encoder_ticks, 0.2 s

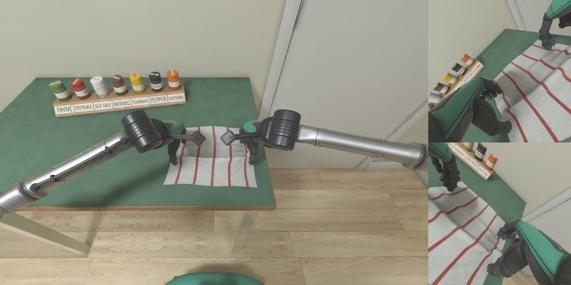R joints 70 49 -85 117 -147 67 -111, 483 -101 32, 0 0 -100, 99 15 0, 66, tips 15 6 125, 23 87 126, 6 87 126, -10 40 66, -21 39 60. L joints 42 43 -55 118 24 -76 53, 481 106 32, 0 0 -100, -99 13 0, 66, tips 15 -7 124, 21 -87 125, 4 -87 125, -12 -87 122, -27 -89 109. Torso joints 249. Base. Head 0 44. Camera 133 0 496, 63 0 -78, 0 -100 0
2843,2607,1077,3376,373,2813,780,66,15,6,125,23,87,126,6,87,126,-10,40,66,-21,39,60,2530,2540,1418,3386,2325,1182,2651,66,15,-7,124,21,-87,125,4,-87,125,-12,-87,122,-27,-89,109,249,0,0,2048,2048,2548

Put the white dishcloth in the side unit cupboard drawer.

2834,2604,1072,3368,360,2803,784,66,15,6,125,24,87,126,6,87,126,-10,40,66,-21,39,59,2521,2538,1413,3376,2313,1197,2653,65,15,-6,124,22,-88,125,4,-88,126,-13,-87,121,-27,-90,109,249,0,0,2048,2048,2550
